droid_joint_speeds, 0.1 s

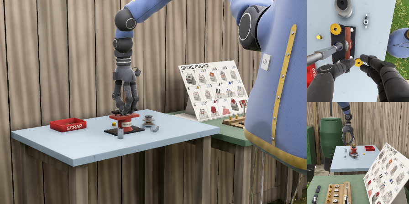R joints 8 121 -41 114 -50 18 -9, 406 -766 911, -1 4 -100, -44 90 4, 12, tips 0 -19 176, 15 14 178, -15 17 178. Torso joints 648. Base. Camera 773 1176 1322, -24 -95 -19, -97 24 1

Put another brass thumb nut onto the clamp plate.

[-0.13, 0.06, 0.21, -0.37, -0.14, 0.31, -0.22, 1.00, 0.000, 0.000, 0.000, 0.000, 0.000, 0.000, 0.000, 0.000, 0.000, 0.000, 0.000, 0.000, 0.00]
